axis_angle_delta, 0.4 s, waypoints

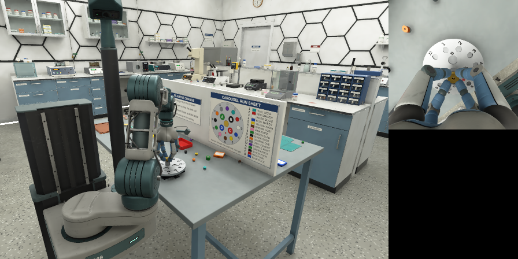R -108 412 926, 0 1 -100, -6 -100 -1, 20, tips 0 -19 158, 19 0 158, 0 20 158, -20 0 157. Base. Camera 716 -127 1407, -72 61 -33, 65 76 2

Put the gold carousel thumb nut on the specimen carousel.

position: -0.1 0.0 0.0; rotation: 0.00 0.02 -1.00 43.6; gripper: 0.5; thumb: 0.1 1.2 -0.5; index: -1.6 -0.2 -0.8; middle: 0.5 -1.5 -0.7; ring: 1.1 -0.2 -0.5
